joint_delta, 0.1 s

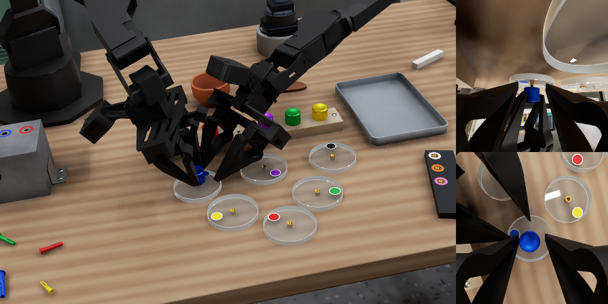R joints 28 15 112 17 43 121, 408 -236 751, 9 27 -96, 97 -25 2, 35. L joints 64 64 39 -4 23 5, 393 -207 742, 38 -72 -58, 89 46 1, 36. Camera 1090 -263 1258, -81 10 -57, 18 98 -9

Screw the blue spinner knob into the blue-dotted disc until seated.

R514537426433606365499
